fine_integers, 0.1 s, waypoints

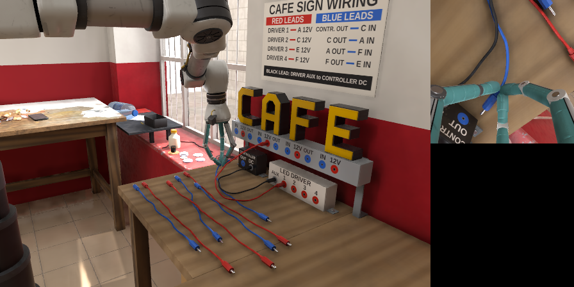R 650 24 43, 9 0 -100, -24 97 -2, 0, tips 0 -10 199, 2 2 199, -6 4 197. Base. Camera 54 -809 433, 54 78 -30, 82 -57 0
65010,2352,4312,-3659,30337,-166,15,0,-1000,19901,176,184,19929,-561,396,19726,0,0,0

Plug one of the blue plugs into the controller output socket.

67175,2538,3159,-1246,30315,-42,609,0,402,19400,-1532,-836,19032,569,-334,19215,16,-22,4
